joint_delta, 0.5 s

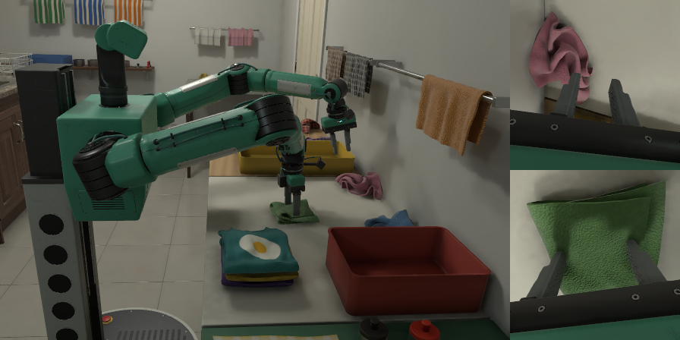R joints 110 6 -120 90 -71 63 67, 581 46 28, 6 1 -100, 14 -99 0, 74. L joints 110 26 -109 66 -77 78 -53, 778 200 176, 22 -1 -98, -98 0 -22, 36. Torso joints 503. Base. Camera 315 -1192 610, 11 93 -34, 99 -10 3

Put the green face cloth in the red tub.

R496499498499497497500500 L500499500499500500499500 B500500500
